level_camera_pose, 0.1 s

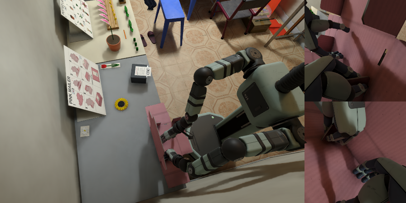R 149 1140 247, -2 100 -6, -91 -4 -42, 60, tips 13 4 105, 17 77 105, 4 77 105, -10 76 102. L 143 1139 131, -31 92 -23, 26 -15 -95, 0, tips 15 -32 104, 19 -43 106, 4 -42 104, -11 -39 101. Base. Camera 1161, 4 91 41, 100 -4 0
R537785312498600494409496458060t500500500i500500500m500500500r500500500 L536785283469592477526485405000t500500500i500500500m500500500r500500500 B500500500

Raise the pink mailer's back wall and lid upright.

R542779315498599489416492446052t499499500i500499500m500499500 Lt500483493i498513494m499502499r500501499
